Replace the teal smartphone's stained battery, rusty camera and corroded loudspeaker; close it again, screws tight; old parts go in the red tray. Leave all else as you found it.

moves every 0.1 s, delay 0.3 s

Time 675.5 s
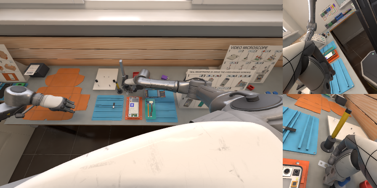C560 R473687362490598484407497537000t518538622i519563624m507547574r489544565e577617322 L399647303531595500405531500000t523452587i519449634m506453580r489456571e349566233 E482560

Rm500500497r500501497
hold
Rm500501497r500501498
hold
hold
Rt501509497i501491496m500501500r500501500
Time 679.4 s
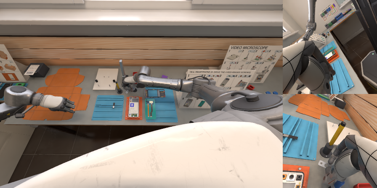C560 R474678359489598484407496536001t518539622i519563624m507547572r489545565e582614323 L399647303531595500405531500000t523452587i519449634m506453580r489456571e349566233 E482560

R507498484498491500500
R507498484498490501500
R507499483499490501500i501495498m500500501
R507499483499490500500t501504499
R506500484498491500500m500501500r500500499
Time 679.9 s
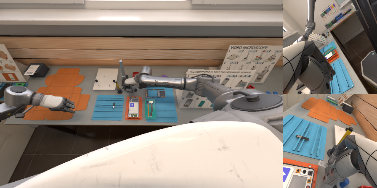C560 R476676352492598481403497523001t518539622i519563624m507547572r489545565e586611325 L399647303531595500405531500000t523452587i519449634m506453580r489456571e349566233 E482560

R506501487498492500500m500500499
R505501488499493500500
R504500491499494500500t500503499i500497499
R503500493499496500500m500500501r500500501
R502501496
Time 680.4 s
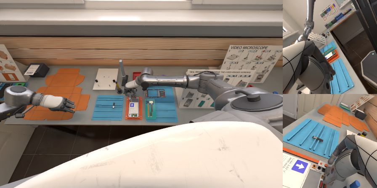C560 R479677344495597478400496508001t518538622i519563624m507548572r489545564e588608326 L399647303531595500405531500000t523452587i519449634m506453580r489456571e349566233 E482560

hold
hold
hold
R501500499499499500500
R501501499497498500500
